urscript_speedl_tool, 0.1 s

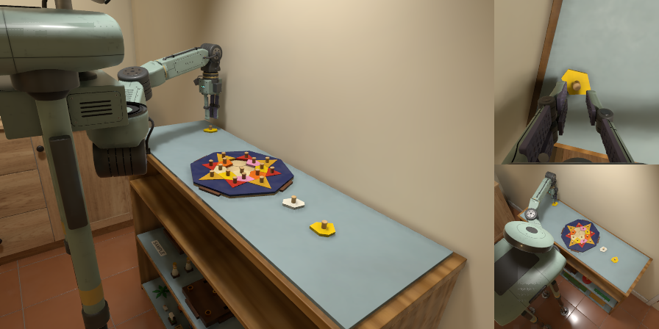R -135 374 1336, 0 100 0, -59 0 -80, 26. Base. Camera 457, 2 41 91, 100 -5 0

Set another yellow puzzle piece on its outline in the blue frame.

speedl(in_tool([-0.001, 0.000, 0.089, 0.00, 0.00, 0.00]), a=5)
rq_move(200)
set_base([0.000, 0.000, 0.00])
